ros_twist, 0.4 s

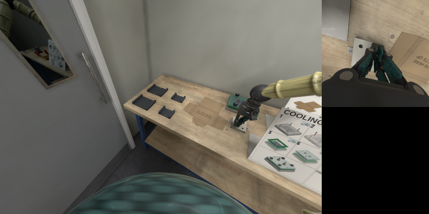R 572 -471 50, 1 0 -100, 50 86 0, 5. Base. Camera 132 2 597, 72 3 -70, 4 -100 0

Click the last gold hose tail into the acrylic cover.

twist: {linear: {x: 0.028, y: -0.014, z: 0.134}, angular: {x: 0.00, y: 0.00, z: 0.00}}
gripper: {position: 0.000}
cmd_vel: {linear: {x: 0.000, y: 0.000}, angular: {z: 0.000}}
